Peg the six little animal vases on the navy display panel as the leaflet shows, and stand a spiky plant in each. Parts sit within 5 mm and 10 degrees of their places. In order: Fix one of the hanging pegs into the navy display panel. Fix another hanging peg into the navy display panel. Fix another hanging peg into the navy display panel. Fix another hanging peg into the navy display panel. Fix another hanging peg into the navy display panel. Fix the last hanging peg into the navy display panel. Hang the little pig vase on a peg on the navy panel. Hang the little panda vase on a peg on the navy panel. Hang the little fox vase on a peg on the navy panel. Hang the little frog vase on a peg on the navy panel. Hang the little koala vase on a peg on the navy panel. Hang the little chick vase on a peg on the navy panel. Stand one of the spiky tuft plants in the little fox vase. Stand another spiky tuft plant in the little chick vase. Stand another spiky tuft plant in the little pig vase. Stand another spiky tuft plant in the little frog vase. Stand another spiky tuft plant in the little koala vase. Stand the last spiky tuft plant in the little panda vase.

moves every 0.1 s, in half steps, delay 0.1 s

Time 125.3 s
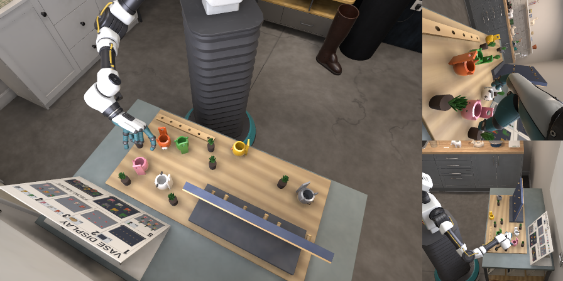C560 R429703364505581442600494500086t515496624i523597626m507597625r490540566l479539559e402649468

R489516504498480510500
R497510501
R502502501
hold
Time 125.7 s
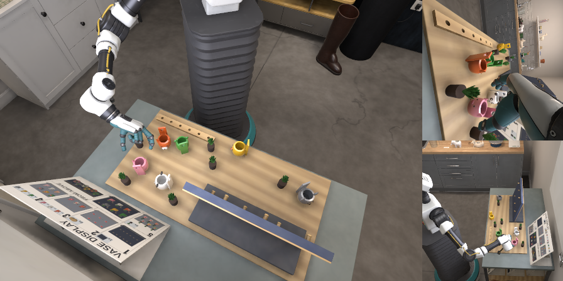C560 R427706365507581442599500512086t515496624i523597626m507597625r490540566l479539559e404651466

hold
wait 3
R501496498
hold
hold
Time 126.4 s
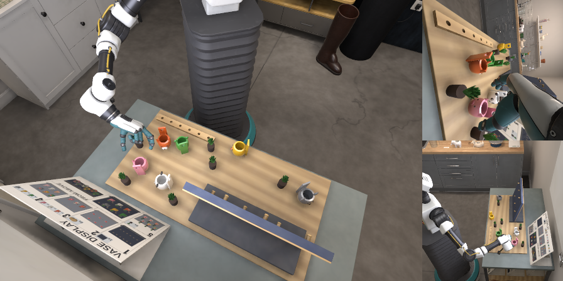C560 R427706365507581442599500511086t515496624i523597626m507597625r490540566l479539559e404651466

hold
R504520486t500506500i500496500m500495500
R506542472499500502500
R509550465t500505500i500497500m500495500
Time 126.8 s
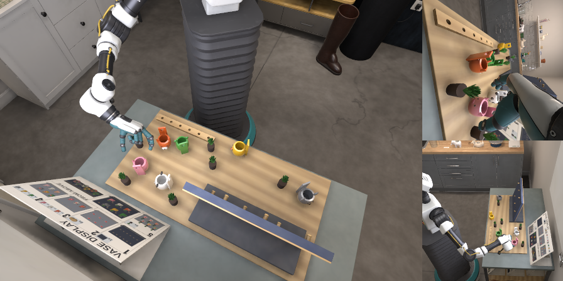C560 R427709363507581442599500511080t515500624i523595626m507594625r490540566l479539559e410655462

R507544466t500505500i500497500m500495500
R505536474t500505500i500497500m500495500
R506526483t500505500i500497500m500495500
R504516491t500505500i500497500m500495500
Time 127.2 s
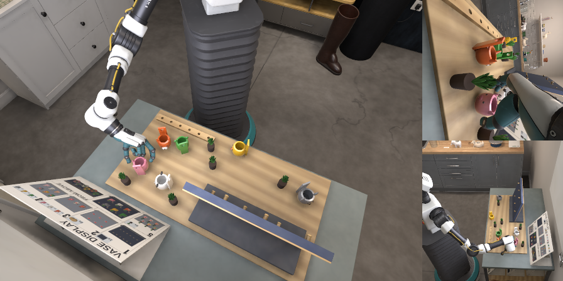C560 R428719356507581442599500512069t515506624i523591626m507588625r490540566l479539559e419658453

R502508495t500505500i500497500m500495500
Rt500505500i500497500m500495500
Rt500504500i500497500m500495500
Rt500504500i500497500m500495500
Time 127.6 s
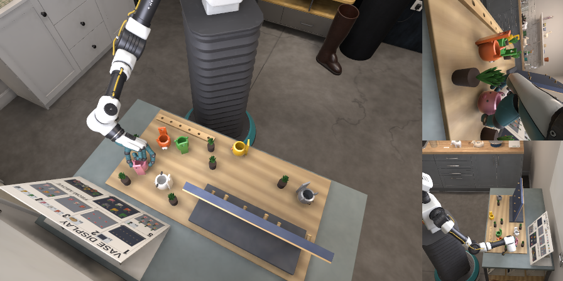C560 R428721355507581442599500512059t515511624i523587626m507583625r490540566l479539559e421659451

Rt500504500i500496500m500495500
Rt500499500m500495500
Ri500496500m500499500
Ri501496500
Ri501496500
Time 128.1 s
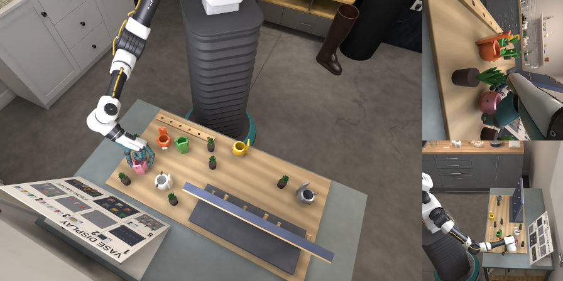C560 R428721355506581442599500511053t515512624i523582626m507577626r490540566l479539559e421659451

Ri500495500
Ri500495500
Ri500494500
Rt500503500i500498499m500498499
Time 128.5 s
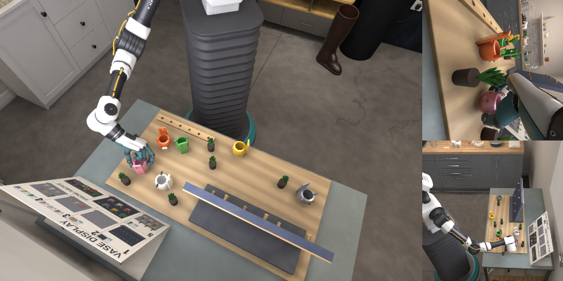C560 R428721355506581442599500511051t515511624i524576626m507578626r490540566l479539559e421659451

R503494503t500508500i499497499m500496499r500500499l500500499
R503480503t500512499i499496499m500495499r500500497l500500497
R507466503t500513499i499495499m500495499l501500497
R526454510507502499500i499493499m500494498r500500497
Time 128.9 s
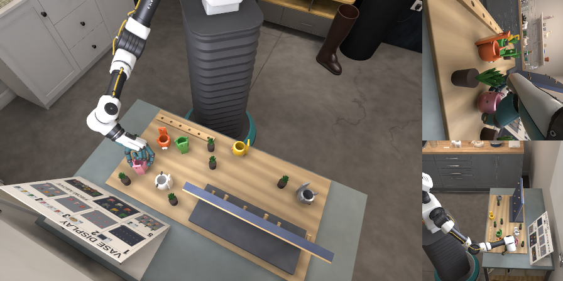C560 R428719355506581442599500511048t515513624i524575625m507576625r490540564l478539557e419658453

R551450519513504499500r500500497l501501498
R575446523516508498500m499493499r500500497l500500498
R590446519517510497500t501512498m499494499r500500497l500500498
R604448507515514496500r500500497l500500498
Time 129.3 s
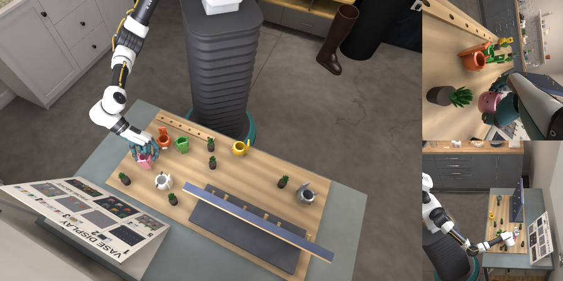C560 R440709358505586449600499507047t515513625i524575625m506576625r490540561l479540555e419661457

R606456493512516497500
R609464477511520496500t500513499r500501498l500501498
R607474463508522497500
R607484452507524499500
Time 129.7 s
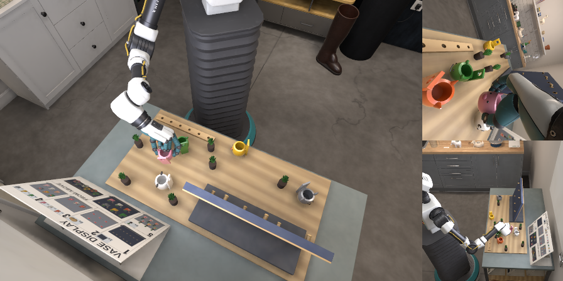C560 R461702356501590457600496494047t515513624i523575625m506575625r490540558l479541552e436668452

R605490447505524498500r500501499l500501499
R602492445504524500500
R601494447504524502500
R601494451503524503500r499501499
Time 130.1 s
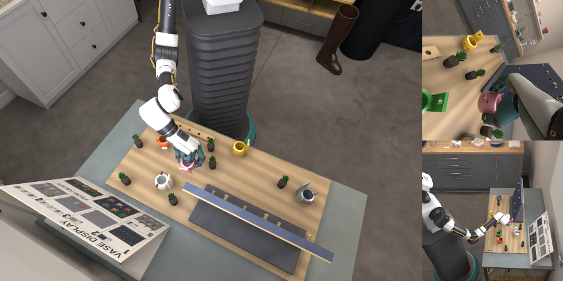C560 R480701346496592461598496479047t515513624i523575625m506575625r490541557l478542551e456669445

R599498457503524503500
R588500465503522503500
R574502472503518503500
R548502476501514503500
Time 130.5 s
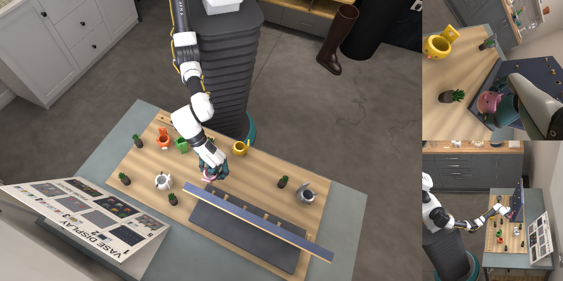C560 R502701335487593466592499461047t515513624i523575625m506576625r490542556l478542551e481662436

R525502478501510503500
R508502488
hold
hold
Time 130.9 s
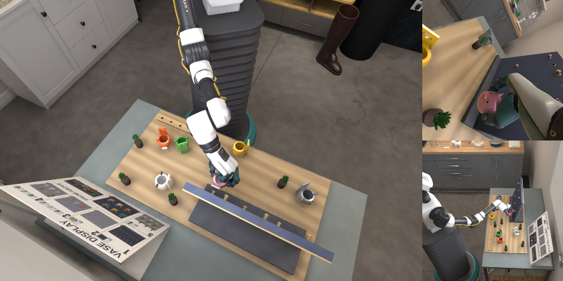C560 R507702331484594469590501456047t515513624i523575625m506576625r490542556l478542551e484658433

Rt499512498r500501499
hold
hold
R500496496495502502500
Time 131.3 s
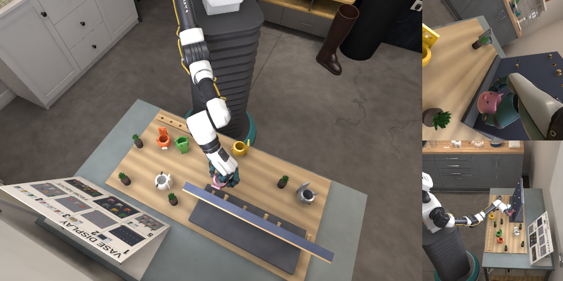C560 R506702331484593468590500456047t514513624i523575625m506576625r490543556l478542551e484658434

R496496489492502503500
R494496489492502503500
R494496489
R493498490497500501500
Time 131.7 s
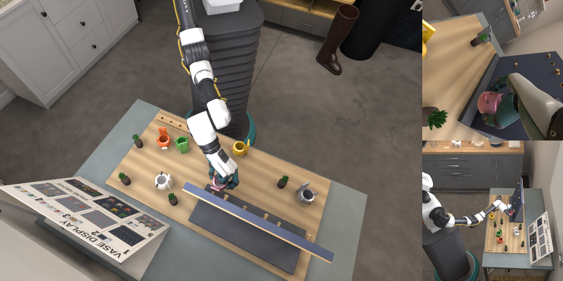C560 R506702329482592465589500455047t514513624i523575625m506576625r490543556l478542551e484658433

R494498489
R495500491
R498500495
R499500497
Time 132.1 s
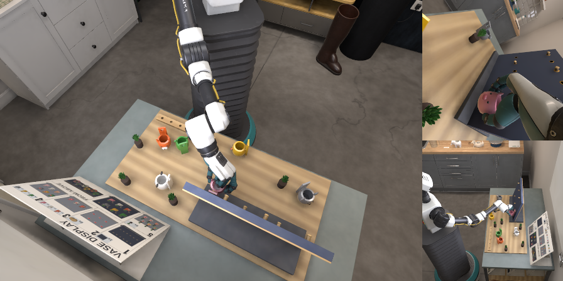C560 R504703326482591464589500455047t514513624i523575625m506576625r490543556l478542551e483655431

R500500500
R500498500
R500498500
hold
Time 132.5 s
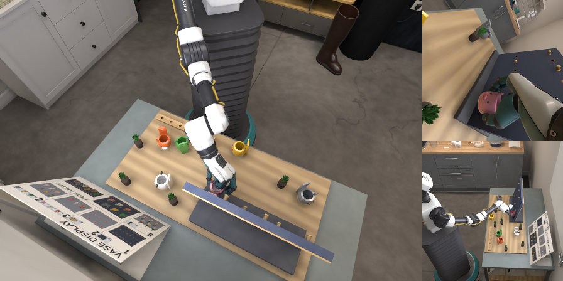C560 R504704325482591464589500455047t514513624i523575625m506576625r490543556l478542551e483655430

hold
R500498500t500510500i500496500m500495499
R500500500t500503500i500499500m500498500
Rt500499500i500501500m500501500
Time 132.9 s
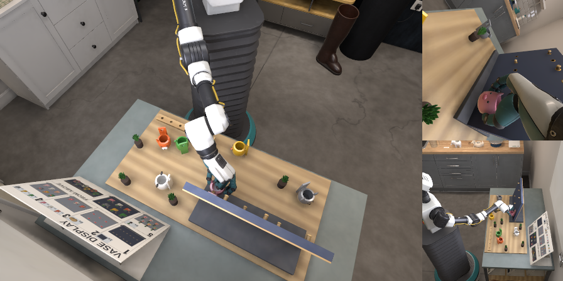C560 R504704325482591464589500455048t515513624i524575625m506576625r490543556l478542551e483654430

Rt499497500i500503500m500503500
Rt499495500i500505500m500505500
Rt500484500i500519500m500518500r500500503l500498504
Ri500519500m500519500r500499503l500499503
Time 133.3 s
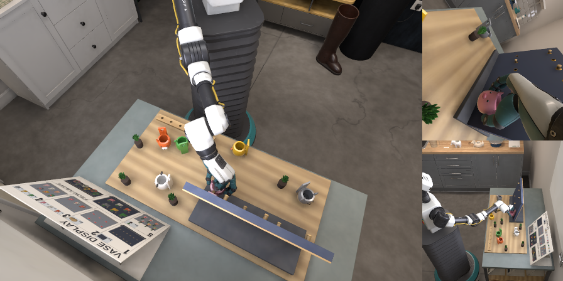C560 R503704325482591464589500455057t515508624i524580626m506580626r490543556l478542551e483654430

Rt500491500r500498507l501498505
R502496505r500499503l501500503
R501496507r500500502l500500503
R502496505r500500502l500500502
